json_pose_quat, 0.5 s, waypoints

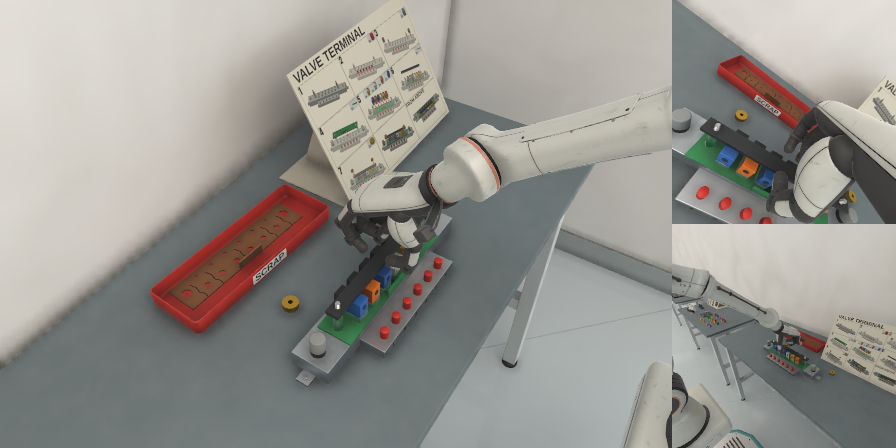R 632 -30 909, 3 1 -100, 100 -9 3, 20, tips 24 38 155, 24 96 157, 9 62 105, -14 57 93, -30 56 84. Base. Camera 306 631 1695, 38 -61 -69, -86 -51 -1
{"arm": {"position": [0.632, -0.030, 0.909], "rotation": [0.007, 0.738, 0.674, 0.014], "gripper": 0.020, "thumb": [0.024, 0.038, 0.155], "index": [0.024, 0.096, 0.157], "middle": [0.009, 0.062, 0.105], "ring": [-0.014, 0.057, 0.093], "little": [-0.030, 0.056, 0.084]}, "base": [0.000, 0.000, 0.000]}

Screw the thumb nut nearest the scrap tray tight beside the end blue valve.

{"arm": {"position": [0.631, -0.030, 0.938], "gripper": 0.019, "thumb": [0.024, 0.037, 0.155], "index": [0.024, 0.095, 0.157], "ring": [-0.015, 0.057, 0.094]}}
